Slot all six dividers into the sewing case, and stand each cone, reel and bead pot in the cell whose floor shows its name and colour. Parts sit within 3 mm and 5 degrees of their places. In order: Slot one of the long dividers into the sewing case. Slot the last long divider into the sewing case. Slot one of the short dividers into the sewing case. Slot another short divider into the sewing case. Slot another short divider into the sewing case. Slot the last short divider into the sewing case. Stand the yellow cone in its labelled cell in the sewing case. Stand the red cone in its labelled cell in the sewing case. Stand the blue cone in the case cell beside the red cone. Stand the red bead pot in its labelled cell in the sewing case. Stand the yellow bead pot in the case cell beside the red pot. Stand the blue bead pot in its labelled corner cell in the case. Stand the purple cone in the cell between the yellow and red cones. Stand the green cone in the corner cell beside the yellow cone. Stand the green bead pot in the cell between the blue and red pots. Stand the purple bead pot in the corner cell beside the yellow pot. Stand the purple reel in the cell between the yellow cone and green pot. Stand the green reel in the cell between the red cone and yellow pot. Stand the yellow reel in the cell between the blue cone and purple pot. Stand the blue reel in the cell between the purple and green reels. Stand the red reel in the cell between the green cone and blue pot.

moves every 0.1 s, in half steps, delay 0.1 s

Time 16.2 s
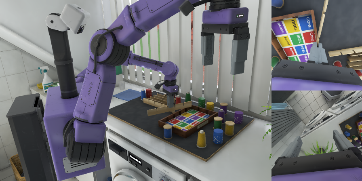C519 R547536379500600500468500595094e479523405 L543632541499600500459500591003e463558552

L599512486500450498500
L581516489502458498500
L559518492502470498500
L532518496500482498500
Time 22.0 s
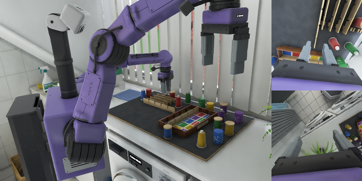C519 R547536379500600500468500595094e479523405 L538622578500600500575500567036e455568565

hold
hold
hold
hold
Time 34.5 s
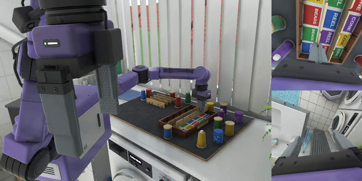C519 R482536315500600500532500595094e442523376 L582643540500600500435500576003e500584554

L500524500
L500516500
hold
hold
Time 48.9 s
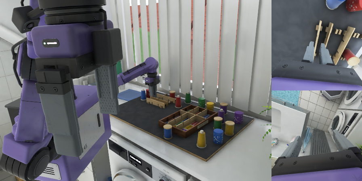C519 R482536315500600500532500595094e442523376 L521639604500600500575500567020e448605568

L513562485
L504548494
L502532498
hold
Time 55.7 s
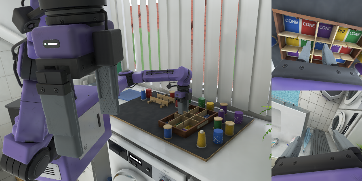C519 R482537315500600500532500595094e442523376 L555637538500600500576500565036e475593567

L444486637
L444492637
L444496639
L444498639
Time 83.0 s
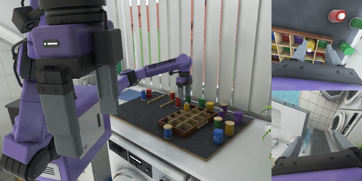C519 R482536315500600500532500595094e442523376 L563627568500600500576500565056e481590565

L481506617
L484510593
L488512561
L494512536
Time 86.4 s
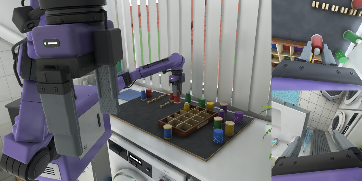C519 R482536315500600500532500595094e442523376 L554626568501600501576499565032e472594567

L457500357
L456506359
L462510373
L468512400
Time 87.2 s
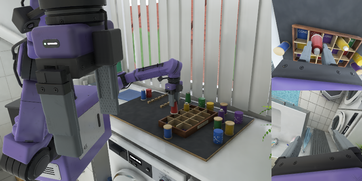C519 R482536315500600500532500595094e442523376 L544628535500600501576500565032e470594568

hold
hold
hold
L500522498
L500544498
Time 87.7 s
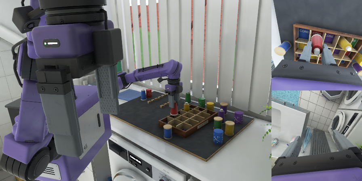C519 R482536315500600500532500595094e442523376 L544628535500600500576500565032e469594568

L500558500e486504503
L500558500e486500503
L500546500
L498534500
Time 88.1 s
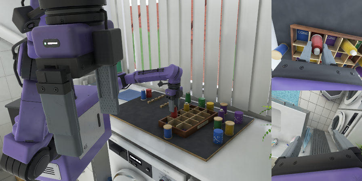C519 R482536315500600500532500595094e442523376 L544637535499600500576500565032e468594568

hold
hold
hold
L500502500
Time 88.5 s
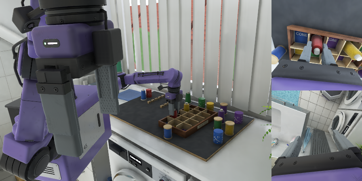C519 R482536315500600500532500595094e442523376 L544640535500600500576500565032e467594568

hold
hold
L500502500500500500524
hold
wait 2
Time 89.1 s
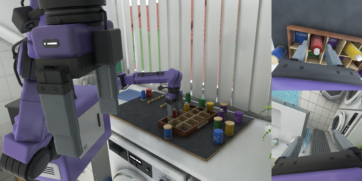C519 R482536315500600500532500595094e442523376 L544640535500600500576500565056e467595568

L500494500
L500476500
L500456502
L493442514500504500500
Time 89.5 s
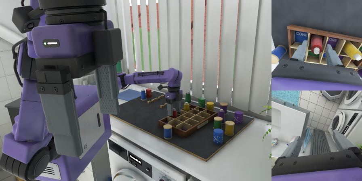C519 R482536315500600500532500595094e442523376 L544637535500600500576500565056e468594568

L486440533500508500500
L472448566500514500500
L460458598500522500500
L449470623500528500500
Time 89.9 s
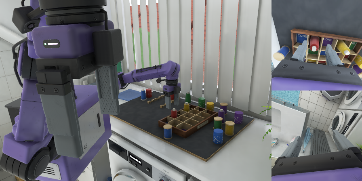C519 R482537315500600500532500595094e442523376 L540629543500600500580500560056e463595569

L444480635500530502500
L441486641500532502500
L441492643500532502500
L441496643500532500500e446514497
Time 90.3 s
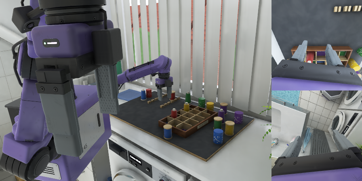C519 R482536315500600500532500595094e442523376 L531626565500600499589500545056e452599569

L439498643502532500500e452500497
L439500645502532500500e458490497
L439498645502534500500e470488498
L439500645502534500500e482492499
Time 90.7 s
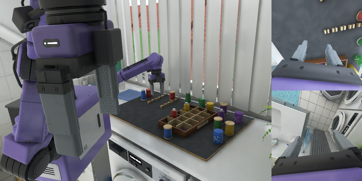C519 R482536315500600500532500595094e442523376 L522625587500600499596500529056e445599568

L439502643502534500500e488492499
L439504643502532500500e500496500
L441504645502532500500e516492503
L441506645502532500500
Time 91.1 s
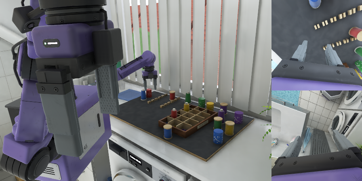C519 R482536315500600500532500595094e442523376 L513626610500600499599500511056e445598569

L443510641502532500500
L451514617504526500500
L463516588504520500500
L477514555504514500500
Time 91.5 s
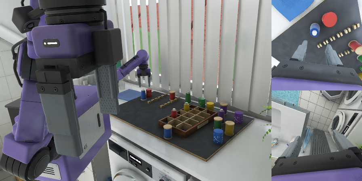C519 R482536315500600500532500595094e442523376 L505628630500600499600500496056e453598569

L486510529
L493506514
hold
hold
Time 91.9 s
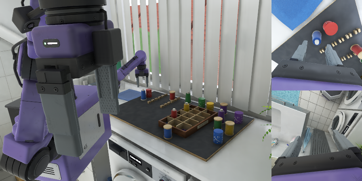C519 R482536315500600500532500595094e442523376 L503629633500600500600500492056e454598569

hold
hold
L502526500
L502552498
L502568498
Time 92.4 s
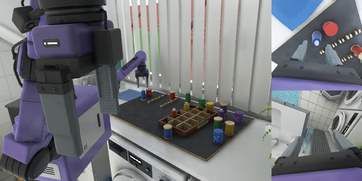C519 R482536315500600500532500595094e442523376 L503632633500600501600500492056e454600569

L500566500
L500550500
L500532500
hold
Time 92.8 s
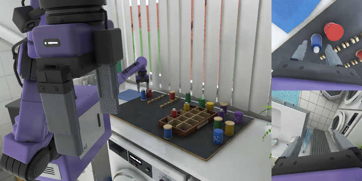C519 R482536315500600500532500595094e442523376 L503641633500600500600500492056e452603568

hold
L500502498
L500502500
hold
hold
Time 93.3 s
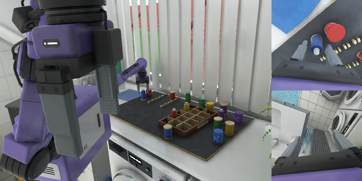C519 R482536315500600500532500595094e442523376 L503642633500600500600500492056e452603568

L500500500500500500460
L500500498500500500460
L500500498500500500462
hold
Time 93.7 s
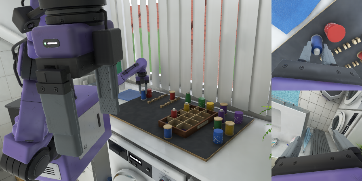C519 R482536315500600500532500595094e442523376 L503642633500600500600500492032e452603568

L500494500
L500474498
L500448494
L505422480e502478504
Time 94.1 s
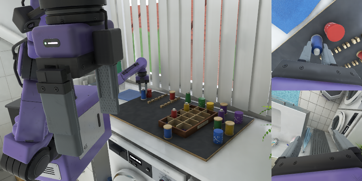C519 R482536315500600500532500595094e442523376 L503639633500600500600500492032e452602569

L510406461
L516406435e470462502
L523412411e452444501
L529426388e442436501
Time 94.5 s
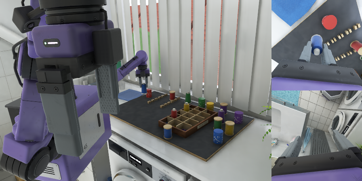C519 R482536315500600500532500595094e442523376 L506625625501600501600500493032e448597569

L534440370
L537456358
L539468352
L539478350
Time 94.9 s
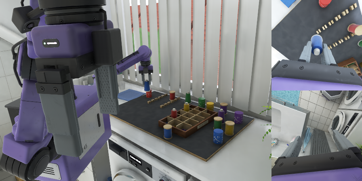C519 R482536315500600500532500595094e442523376 L511616604500600502600500492032e440588568

L539486350
L539492350
L539496350
L539500348
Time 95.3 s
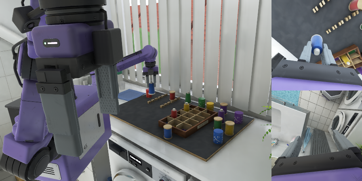C519 R482536315500600500532500595094e442523376 L518614581500600501600500492032e438583567

L539502348
L539506348e542492507
L539506350e556496507
L539508350e566498508
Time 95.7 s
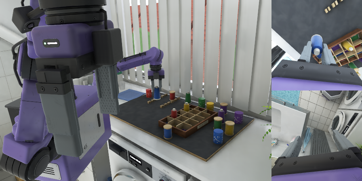C519 R482536315500600500532500595094e442523376 L524615557500600501600500492032e444581568

L539512352e576498507
L537518356
L534522368
L526524397
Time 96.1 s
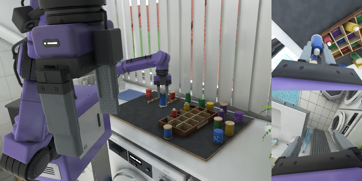C519 R482536315500600500532500595094e442523376 L530617535500600501600500492032e456581569

L518522431
L508520460498500500500
L503516482
L500510492
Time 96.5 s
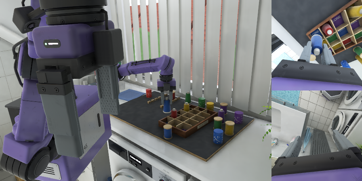C519 R482536315500600500532500595094e442523376 L533620526500600500600500493032e463582569

hold
hold
hold
hold
L500524500
